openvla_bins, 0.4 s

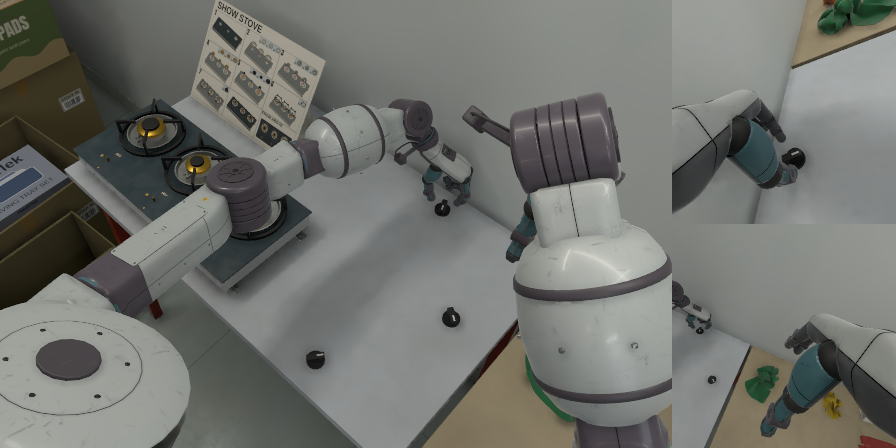R 280 -4 775, -1 62 78, 77 -49 40, 119, tips 21 -14 152, 30 130 154, 6 130 155. L 274 -65 1507, 1 63 78, -97 -19 16, 27, tips 21 -24 153, 22 -89 155, 9 -55 93. Base. Camera 1183, 1 -62 -78

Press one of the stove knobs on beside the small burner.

128 128 128 128 128 128 255 128 128 128 128 128 128 128 128 128 128 130 131 128 128 128 36 128 124 128 129 134 128 128 128 128 128 128 128
